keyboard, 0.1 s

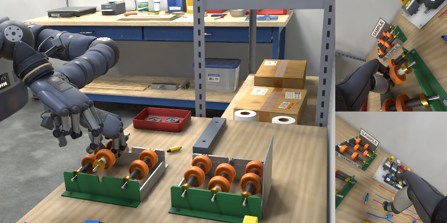R -187 318 747, 0 100 0, 91 0 -42, 53, tips 15 13 124, 24 81 125, 6 81 125, -10 40 66, -21 39 60. L -159 450 960, 7 96 27, -98 2 18, 0, tips 16 -43 122, 24 -52 126, 7 -49 124, -10 -43 56, -22 -41 51. Base. Camera 523, -1 33 94, 100 4 0

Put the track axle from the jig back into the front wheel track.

R> x1
